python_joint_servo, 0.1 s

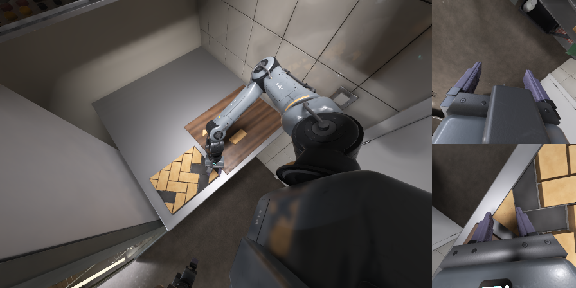R joints 57 59 -107 112 -42 -7 -159, 265 -195 41, -16 41 -90, 94 35 0, 49. L joints -46 1 -4 129 17 -83 -13, 170 250 37, 0 0 -100, 0 -100 0, 94. Torso joints 614. Base. Head -64 67. Camera 185 -52 842, 17 -35 -92, -90 -43 0
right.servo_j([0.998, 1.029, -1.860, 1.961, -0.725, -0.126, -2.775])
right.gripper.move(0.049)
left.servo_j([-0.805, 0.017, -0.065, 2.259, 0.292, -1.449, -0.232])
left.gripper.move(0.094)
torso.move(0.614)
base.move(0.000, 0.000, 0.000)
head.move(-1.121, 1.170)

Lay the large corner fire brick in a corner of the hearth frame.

right.servo_j([0.986, 1.019, -1.864, 1.941, -0.711, -0.126, -2.786])
right.gripper.move(0.042)
head.move(-1.120, 1.170)
